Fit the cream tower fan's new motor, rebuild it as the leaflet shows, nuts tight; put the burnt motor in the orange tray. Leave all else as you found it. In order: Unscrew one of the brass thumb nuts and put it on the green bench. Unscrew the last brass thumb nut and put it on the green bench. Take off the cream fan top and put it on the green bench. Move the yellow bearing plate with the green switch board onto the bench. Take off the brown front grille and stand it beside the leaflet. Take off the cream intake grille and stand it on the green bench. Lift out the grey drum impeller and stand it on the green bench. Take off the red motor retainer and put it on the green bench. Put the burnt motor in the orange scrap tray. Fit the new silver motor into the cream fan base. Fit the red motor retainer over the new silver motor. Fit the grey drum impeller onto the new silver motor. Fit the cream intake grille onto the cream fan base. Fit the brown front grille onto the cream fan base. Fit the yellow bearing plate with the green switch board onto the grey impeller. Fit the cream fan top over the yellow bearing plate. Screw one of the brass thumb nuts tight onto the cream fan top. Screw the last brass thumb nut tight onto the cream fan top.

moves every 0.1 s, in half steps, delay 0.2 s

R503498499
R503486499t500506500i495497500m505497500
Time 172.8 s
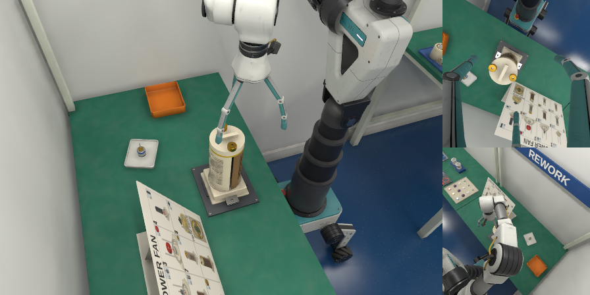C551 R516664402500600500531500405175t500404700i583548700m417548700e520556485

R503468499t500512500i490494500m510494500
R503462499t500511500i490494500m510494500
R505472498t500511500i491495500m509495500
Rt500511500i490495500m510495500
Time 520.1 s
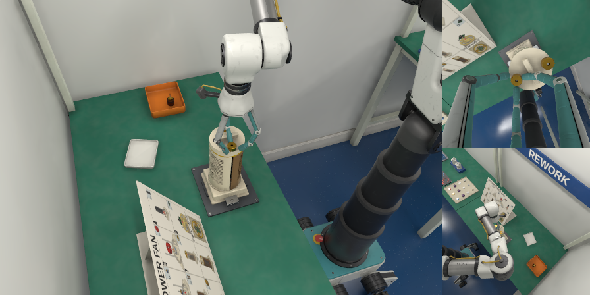C551 R509685399500600500557500582029t500478700i516511698m481511700e524588486

Ri503501501
R503498499
hold
Ri502502500
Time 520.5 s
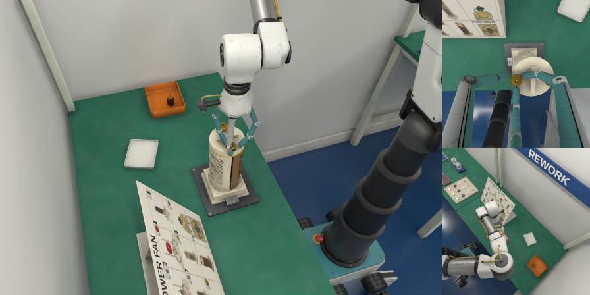C551 R509686399500600500519500598031t500478700i519510700m481511700e524587486

Rt500506500i495498500m504497500
R503498499500504500500
R503498499500506500500t500506500i494498500m505497500
R503498499500508500500t500501500i494497500m505498500
R503498499500514500500t500506498i493496498m506497498
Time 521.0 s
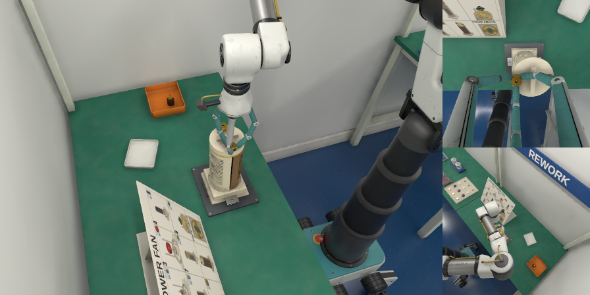C551 R509686399500600500520500598023t500483700i516509700m484509700e524587486

R503498499500524500500t500514495i482490493m517490493
R503498499500550500500t500523491i472485487m527484487
R503498499500586500500t500524490i470484485m529483486e502500505
R504498499500618500500t500523491m528482486
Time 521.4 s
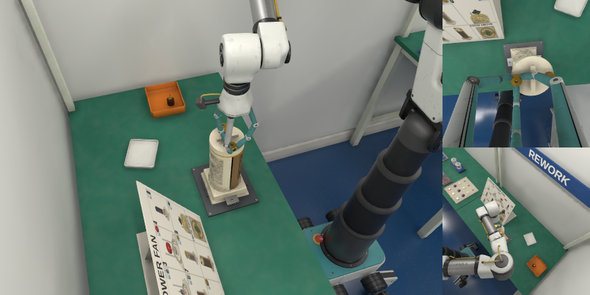C551 R509686399500600500533500594018t500485699i514507700m486508699e524587486

R504498499500636500500
R504496499500642500500
R503496499500642500500e501510503
R503498499500642500500
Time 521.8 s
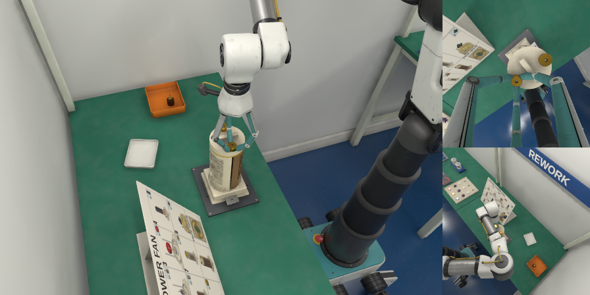C551 R509686399500600499582500558018t500485699i514507700m487508699e524588486

R503498497500644500500e501504503
R503498497500644500500
R503496497500644500500
R503496497500644500500
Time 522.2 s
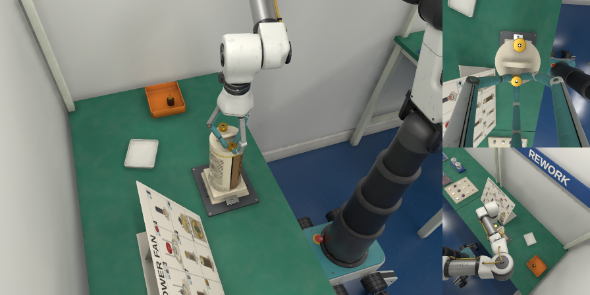C551 R509686399500600500598500478018t500485699i514507699m487508699e524589486

R503496497500644500500i470485486m527481486e501510504
R503496497500644500500
R503498497500644500500e501502504
R503498497500628500500
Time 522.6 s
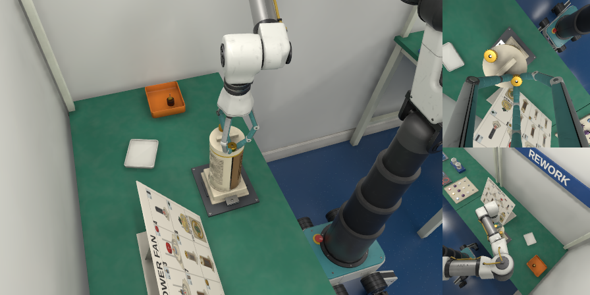C551 R509686399500600500550500413018t500485699i514507699m487508699e524591487

R503496497500602500500i469487486
R503496497500578500500
R503496499500566500500i467489486m525478487
R503496499500554500500
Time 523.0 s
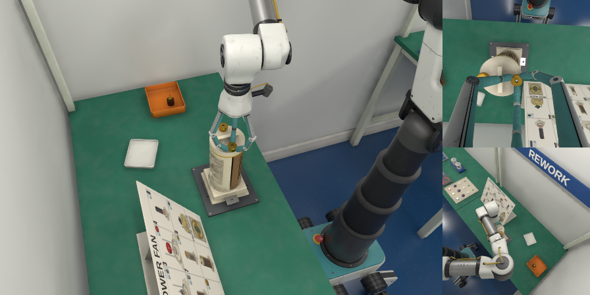C551 R509686399500600500482500402018t500485699i515506699m488510699e524592486

R503496497500540500500
R503496497500528500500
R503496497500522500500m524478486
R503496497500520500500
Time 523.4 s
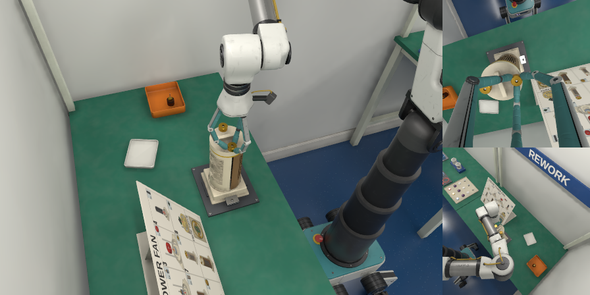C551 R509686399500600500453500412018t500485699i515506699m487509699e524593487

R503496497500520500500
R503496497499520502500i467489485m524477486
R503496497499520502500
R503496499500520500500
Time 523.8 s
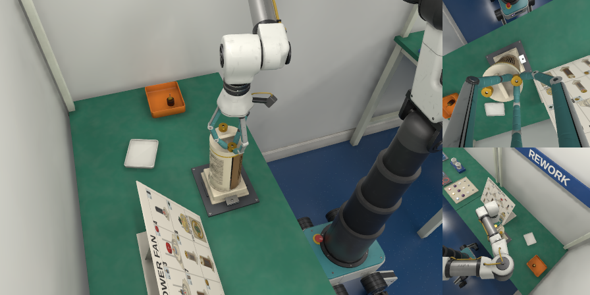C551 R509686399500600500444500417018t500485699i515506699m487509699e524593487

R503496499500520500500
R503496499500520500500e501496503
R503496497500520500500
R503496497500520500500t500522492i466490486m524477486
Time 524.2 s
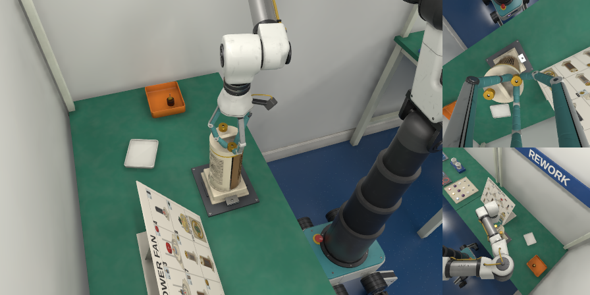C551 R509686399500600500435500424018t500485699i514507699m487508699e524594487

R501496496500520500500
R503496497500520500500
R503498499500496500500
hold
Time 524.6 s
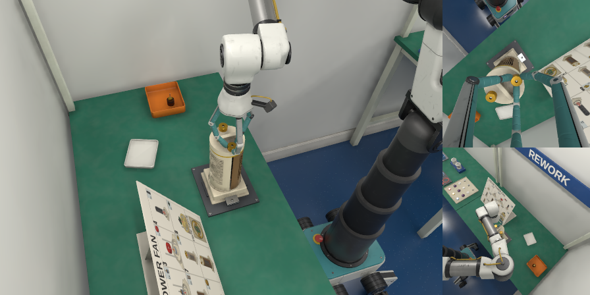C551 R509686399500600500427500432018t500485699i514507699m487508699e524593487

hold
hold
hold
Rt500516495i477492491m518484491
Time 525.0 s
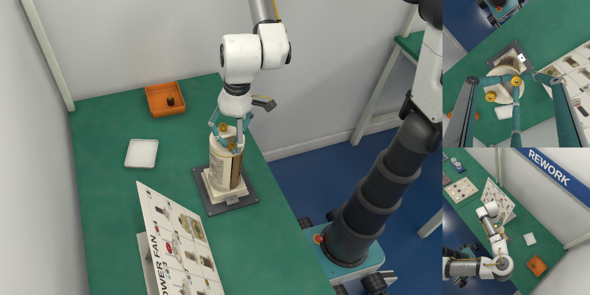C551 R509686399500600500429500429018t500485699i514508699m486508699e524593487

Rt500505499i493498498m505495498
Rt500499500i501500500m499500500
Rt500499500i501501500m499500500
Rt500499500i501501500m499501500
Rt500498500i501502500m498501500
Rt500494500i505504500m494503500
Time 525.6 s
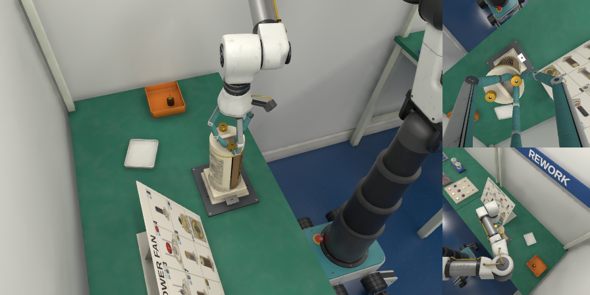C551 R509686399500600500429500429023t500482699i516508700m484509699e524593487

Rt500489500i509506500m491505500
hold
hold
Rm498502500
hold
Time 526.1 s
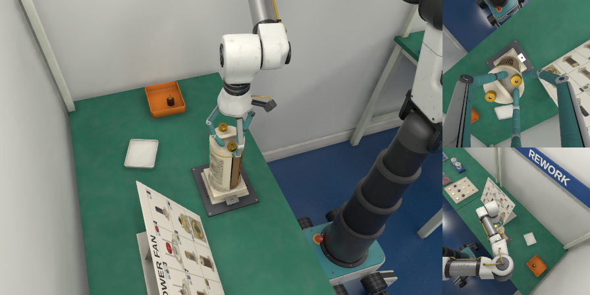C551 R509686399500600500429500429043t500472699i524514700m476513699e524593487

R503494499m498501500
R503478499
R507458498m500500501
R516440501m501500500
R533434507
